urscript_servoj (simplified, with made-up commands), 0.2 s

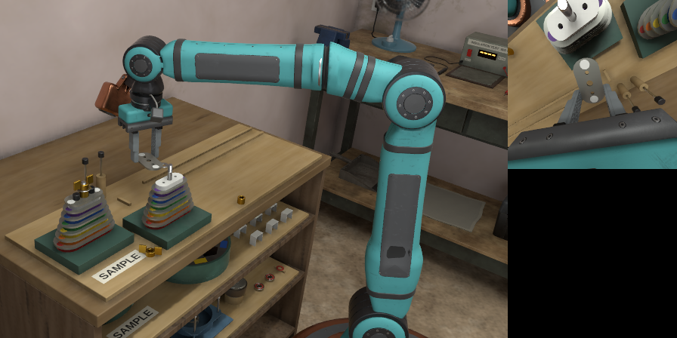R joints -32 0 95 0 84 45, 568 321 140, 0 0 -100, 22 98 0, 40. Camera -362 1136 772, 53 -71 -47, -76 -64 10
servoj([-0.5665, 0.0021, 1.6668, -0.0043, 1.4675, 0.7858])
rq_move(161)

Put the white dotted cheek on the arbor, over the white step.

servoj([-0.5931, -0.0348, 1.6433, -0.0009, 1.5306, 1.1435])
rq_move(181)
